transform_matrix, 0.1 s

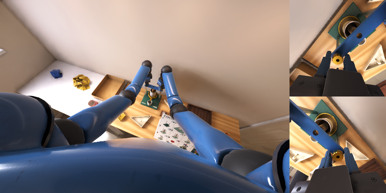R 624 -65 227, 0 0 -100, 69 -72 0, 35. L 657 81 227, 0 0 -100, -95 -33 0, 35. Base. Camera 96 10 962, 49 8 -87, 15 -99 0
right matrix: 0.725 0.689 -0.002 0.624 0.689 -0.725 0.005 -0.065 0.002 -0.005 -1.000 0.227; gripper: 0.035
left matrix: 0.325 -0.946 0.000 0.657 -0.946 -0.325 0.000 0.081 0.000 0.000 -1.000 0.227; gripper: 0.035
base: 0.000 0.000 0.000

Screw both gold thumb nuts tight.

right matrix: 0.366 0.931 -0.004 0.624 0.931 -0.366 0.003 -0.065 0.002 -0.005 -1.000 0.227; gripper: 0.034
left matrix: 0.675 -0.738 0.000 0.657 -0.738 -0.675 0.000 0.081 0.000 0.000 -1.000 0.227
